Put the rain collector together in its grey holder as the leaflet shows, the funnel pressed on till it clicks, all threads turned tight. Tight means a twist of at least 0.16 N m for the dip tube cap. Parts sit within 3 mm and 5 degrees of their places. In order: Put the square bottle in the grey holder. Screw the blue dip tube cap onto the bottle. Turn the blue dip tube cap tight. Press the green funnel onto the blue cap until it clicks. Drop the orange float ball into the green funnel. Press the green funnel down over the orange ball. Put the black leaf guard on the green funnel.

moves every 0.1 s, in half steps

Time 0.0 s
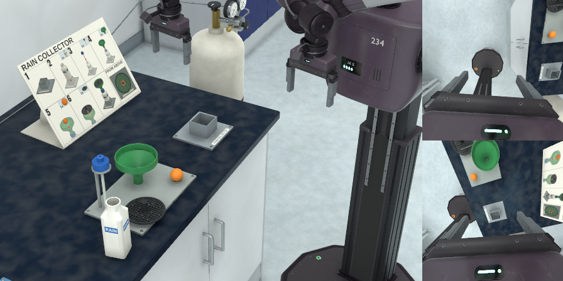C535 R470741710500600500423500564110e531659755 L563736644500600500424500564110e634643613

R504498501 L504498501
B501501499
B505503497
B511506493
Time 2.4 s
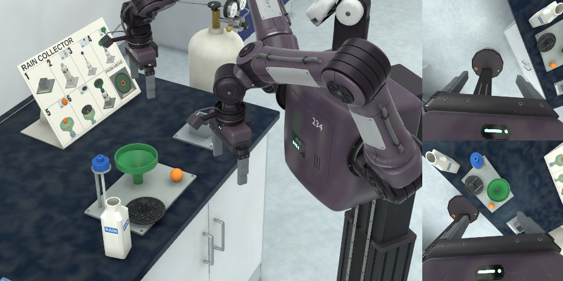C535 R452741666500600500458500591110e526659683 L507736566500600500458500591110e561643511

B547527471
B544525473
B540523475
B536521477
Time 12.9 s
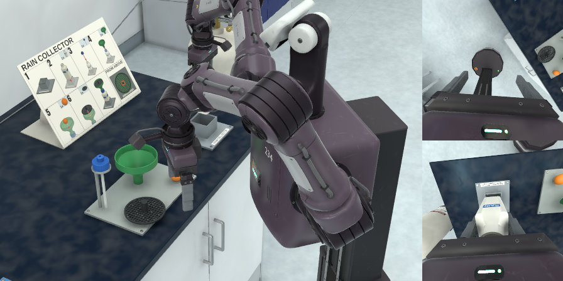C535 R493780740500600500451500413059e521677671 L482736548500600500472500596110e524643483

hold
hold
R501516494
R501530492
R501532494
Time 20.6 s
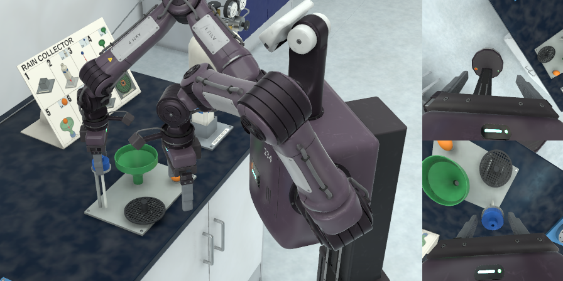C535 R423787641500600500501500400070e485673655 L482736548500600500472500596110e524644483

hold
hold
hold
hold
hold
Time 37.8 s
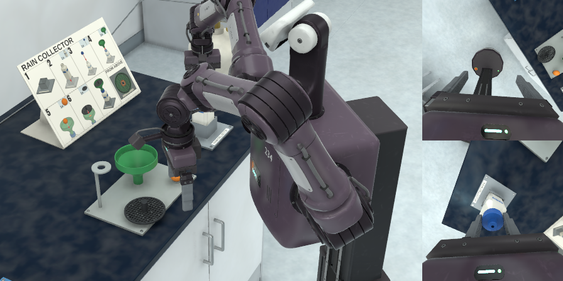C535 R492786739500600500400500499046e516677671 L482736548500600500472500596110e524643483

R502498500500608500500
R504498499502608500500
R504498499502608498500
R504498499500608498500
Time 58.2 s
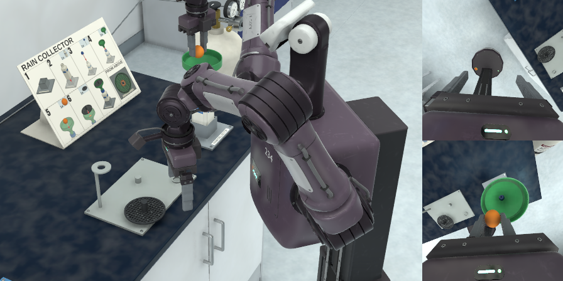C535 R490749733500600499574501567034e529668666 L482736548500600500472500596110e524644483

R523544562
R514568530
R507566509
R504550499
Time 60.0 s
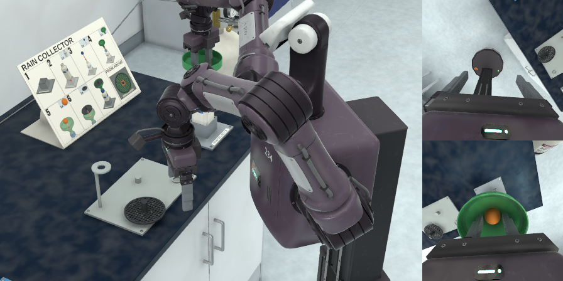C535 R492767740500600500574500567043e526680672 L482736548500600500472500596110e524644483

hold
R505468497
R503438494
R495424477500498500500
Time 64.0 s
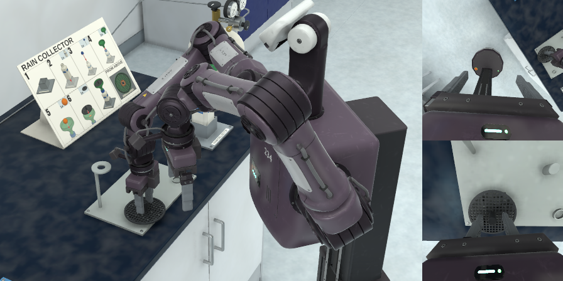C535 R451820635500600500540500592043e501711675 L482736548500600500472500596110e524643483

hold
hold
R502498500500500500469
hold
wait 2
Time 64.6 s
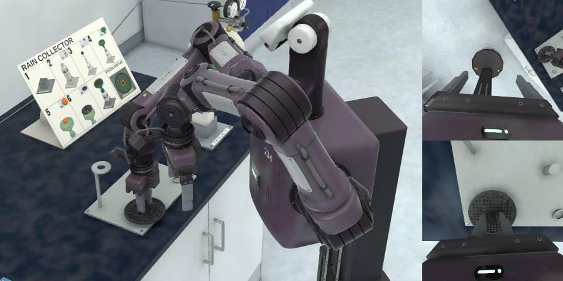C535 R451820636500600500540500592022e501711675 L482736548500600500472500596110e524643483

hold
hold
R502482498
R502454498500500500494
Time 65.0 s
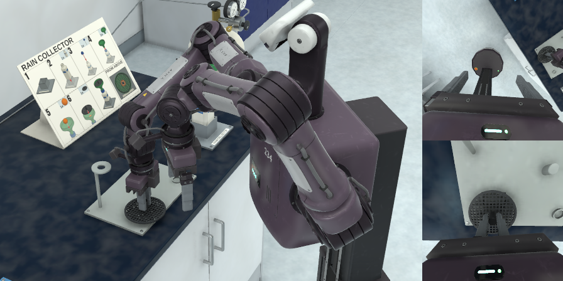C535 R451820636500600500540500592017e501711675 L482736548500600500472500596110e524643483

R506432511
R519420535
R526420555
R530428565
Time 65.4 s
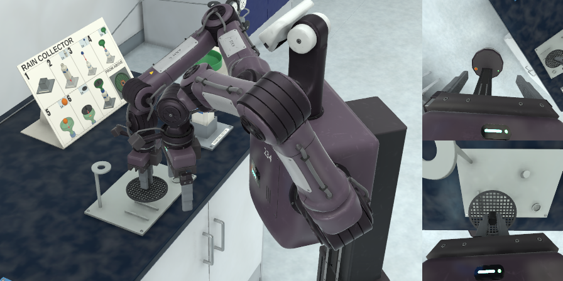C535 R454803643500600500540500592017e510697676 L482736548500600500472500596110e524643483

R531432572e563438496
R531432574
R533432574
R533434574
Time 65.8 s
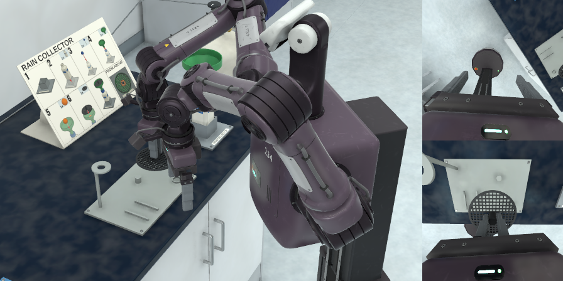C535 R461788659500600500540501592017e525683674 L482736548500600500472500596110e524643483

R533434574
R533432574
R533432574
R533434576
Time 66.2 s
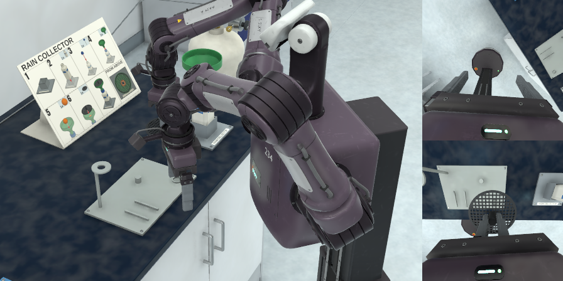C535 R467774676500600499540501592017e536674669 L482736548500600500472500596110e524643483

R533434576
R533434574
R533434574
R533434574
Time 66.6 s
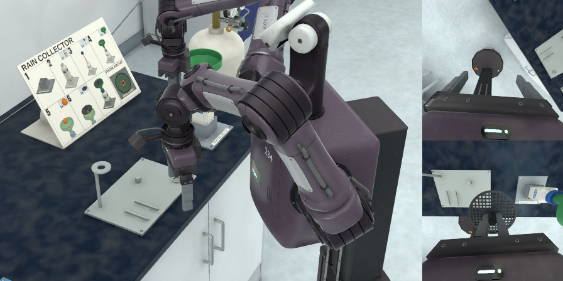C535 R474760693500600499540501592017e541668664 L482736548500600500472500596110e524643483

R535440578
R536452582
R539466589
R540482593502500500500
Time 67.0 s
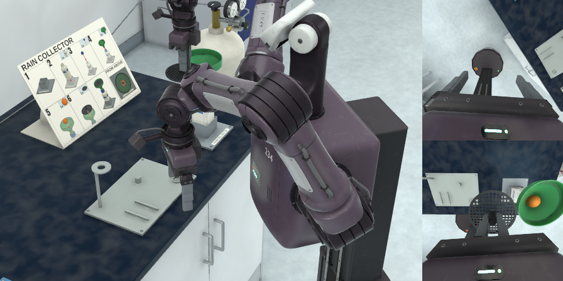C535 R481749711500600499540501592017e537664662 L482736548500600500472500596110e524643483

R542492594
R542498594
R538500585
R532504570
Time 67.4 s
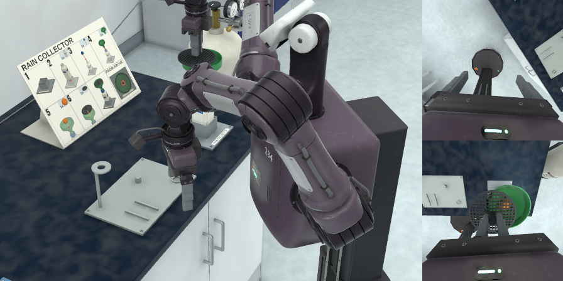C535 R489748730500600499540501592017e528667665 L482736548500600500472500596110e524643483

R523508548
R516516527
R509516509
hold
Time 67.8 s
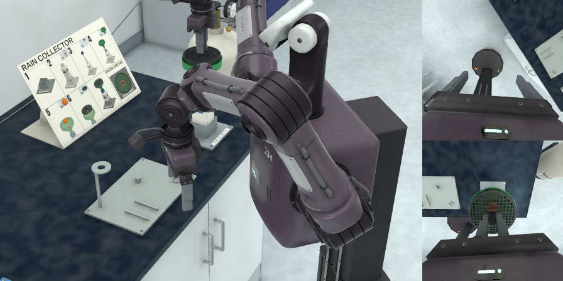C535 R492752739500600500540500592017e524671668 L482736548500600500472500596110e524643483

hold
hold
hold
R502506498
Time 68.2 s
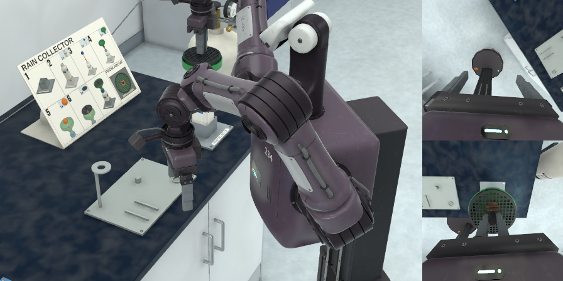C535 R492752739500600500540500592017e524671668 L482736548500600500472500596110e524643483

R504514499
R504518499
R502518498
R503516496
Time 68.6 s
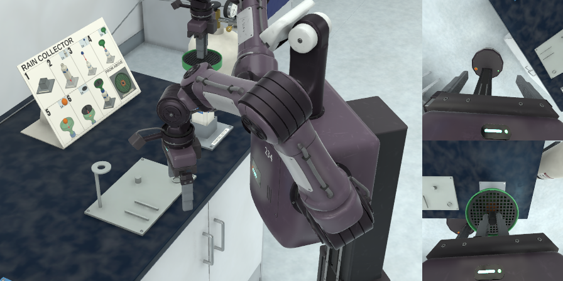C535 R492756739500600500540500592017e525673669 L482736548500600500472500596110e524643483

R503514496
R504508499
hold
R503500496
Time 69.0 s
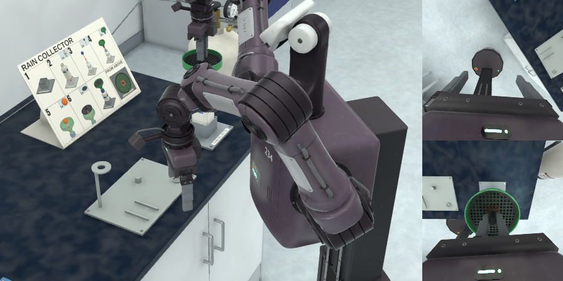C535 R493758739500600500540500592017e525673669 L482736548500600500472500596110e524643483

hold
hold
R502500498500500500538
hold
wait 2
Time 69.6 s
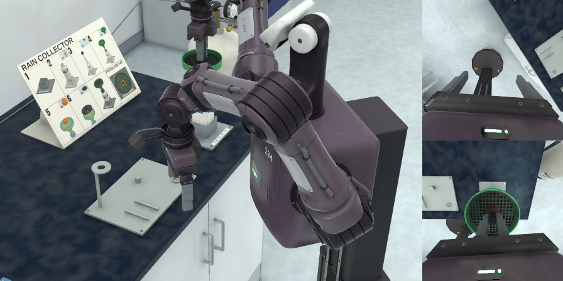C535 R492758739500600500540500592021e525673669 L482736548500600500472500596110e524643483

hold
hold
hold
hold
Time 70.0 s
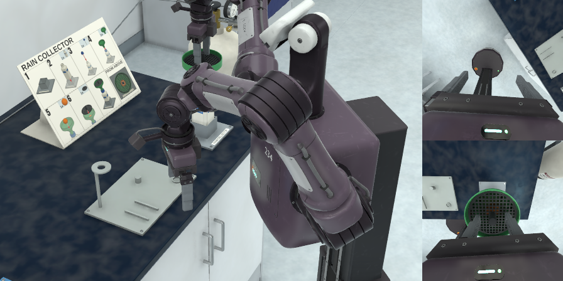C535 R492758739500600500540500592055e525673669 L482736548500600500472500596110e524643483

R505488497
R504462499
R497438491
R484426471
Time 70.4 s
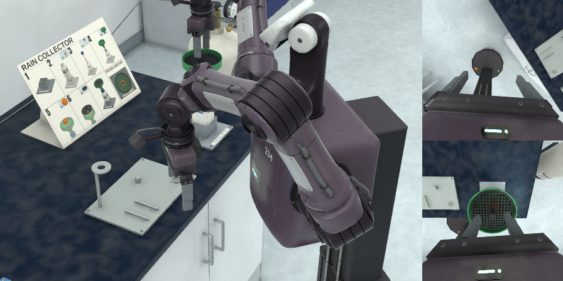C535 R492751739500600500540500592055e524670667 L482736548500600500472500596110e524643483

R468436446
R455460426
R448484419e515476482
R447492421
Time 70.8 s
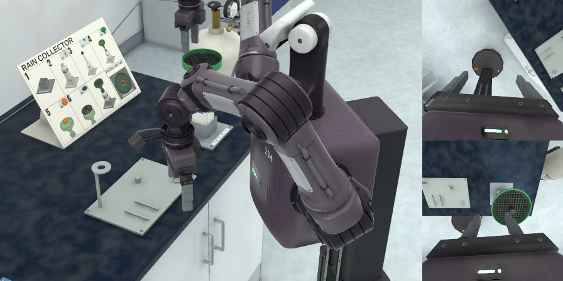C535 R482741725500600501540499592055e527663662 L482736548500600500472500596110e524643483

R454494432
R467494448
R479496464
R493496483
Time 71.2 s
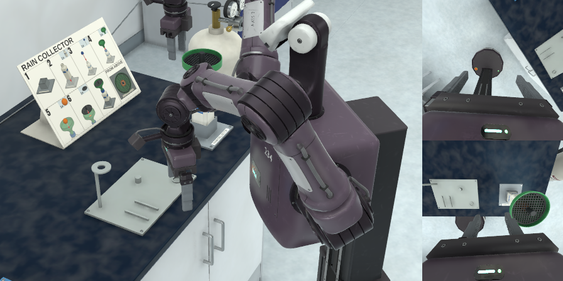C535 R474741713500600501540499592055e530661661 L482736548500600500472500596110e524643483

hold
R504498499
hold
hold
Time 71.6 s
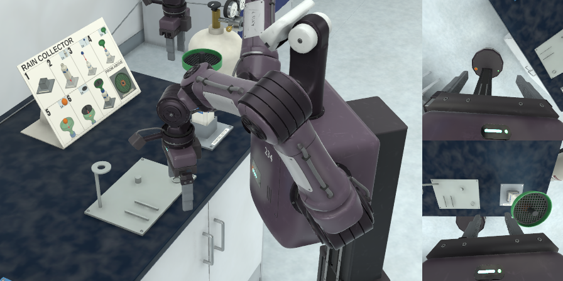C535 R474741713500600500540500592055e530661661 L482736548500600500472500596110e524643483

hold
hold
hold
hold
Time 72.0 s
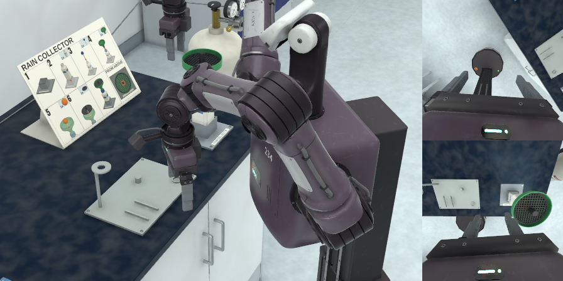C535 R474741713500600500540500592055e530661661 L482736548500600500472500596110e524643483

hold
hold
hold
hold
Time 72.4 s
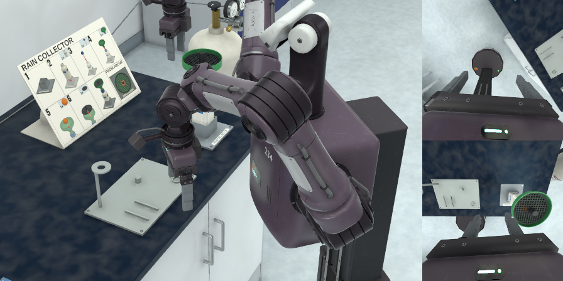C535 R474741713500600500540500592055e530661661 L482736548500600500472500596110e524643483

done
